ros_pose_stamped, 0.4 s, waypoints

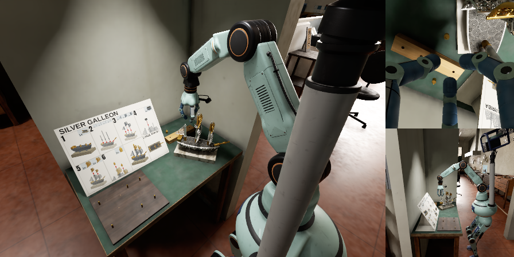R 520 -85 171, -2 -1 -100, -2 100 -1, 26, tips 0 -21 147, 19 11 147, -18 11 146. Base. Camera -75 465 705, 58 -56 -60, -67 -74 5
pose: {position: {x: 0.5199, y: -0.0853, z: 0.1713}, orientation: {x: 0.011, y: -1.000, z: 0.006, w: 0.011}}
gripper: {position: 0.0264}
thumb: {thumb_x: 0.0000, thumb_y: -0.0210, thumb_z: 0.1468}
index: {index_x: 0.0185, index_y: 0.0107, index_z: 0.1468}
middle: {middle_x: -0.0182, middle_y: 0.0109, middle_z: 0.1462}
base: {forward: 0.0000, left: 0.0000, turn_left: 0.000}

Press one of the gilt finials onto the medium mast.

pose: {position: {x: 0.5365, y: -0.0898, z: 0.0743}, orientation: {x: 0.250, y: -0.968, z: -0.002, w: 0.000}}
thumb: {thumb_x: 0.0000, thumb_y: -0.0210, thumb_z: 0.1469}
index: {index_x: 0.0182, index_y: 0.0106, index_z: 0.1467}
middle: {middle_x: -0.0181, middle_y: 0.0109, middle_z: 0.1462}
